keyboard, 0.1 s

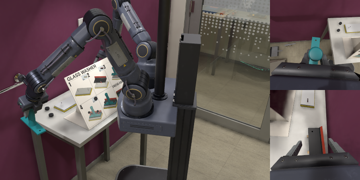R -223 848 1799, -42 82 -39, -85 -20 49, 94. L -440 708 1063, -36 87 35, 70 0 72, 30. Base. Camera 1741, 1 49 87, 100 -1 0

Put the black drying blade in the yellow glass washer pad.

R> a1 f1 L> x30
